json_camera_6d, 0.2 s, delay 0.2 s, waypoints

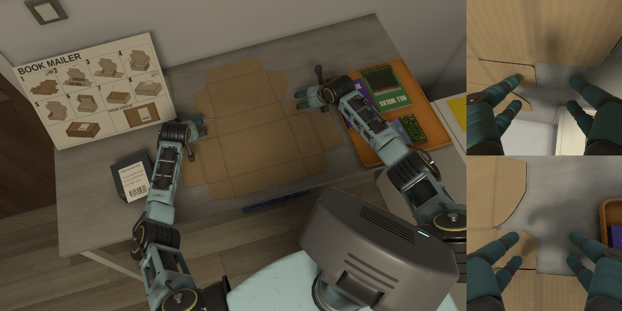R 254 -188 1257, -17 -3 98, 96 -21 17, 62, tips 19 -39 131, 19 39 131, -19 39 131, -19 -39 131. L -145 -77 1242, 6 -9 99, -94 32 9, 62, tips 18 39 131, 19 -39 131, -19 -39 131, -19 39 131. Base. Camera 1977, -9 -43 -90
{"right": {"position": [0.254, -0.188, 1.257], "rotation": [-0.198, -0.978, -0.063, 0.964, -0.206, 0.166], "gripper": 0.062, "thumb": [0.019, -0.039, 0.131], "index": [0.019, 0.039, 0.131], "middle": [-0.019, 0.039, 0.131], "ring": [-0.019, -0.039, 0.131]}, "left": {"position": [-0.145, -0.077, 1.242], "rotation": [0.326, 0.943, 0.065, -0.943, 0.320, 0.089], "gripper": 0.062, "thumb": [0.018, 0.039, 0.131], "index": [0.019, -0.039, 0.131], "middle": [-0.019, -0.039, 0.131], "ring": [-0.019, 0.039, 0.131]}, "base": [0.000, 0.000, 0.000]}

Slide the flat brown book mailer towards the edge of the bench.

{"right": {"position": [0.257, -0.178, 1.254], "rotation": [-0.191, -0.979, -0.065, 0.967, -0.199, 0.156], "gripper": 0.061, "thumb": [0.019, -0.039, 0.131], "index": [0.019, 0.039, 0.131], "middle": [-0.019, 0.039, 0.131], "ring": [-0.019, -0.040, 0.132]}, "left": {"position": [-0.142, -0.068, 1.241], "rotation": [0.328, 0.943, 0.064, -0.943, 0.322, 0.089], "gripper": 0.061, "thumb": [0.019, 0.039, 0.131], "index": [0.019, -0.039, 0.131], "middle": [-0.019, -0.039, 0.131], "ring": [-0.019, 0.039, 0.131]}, "base": [0.000, -0.001, -0.001]}
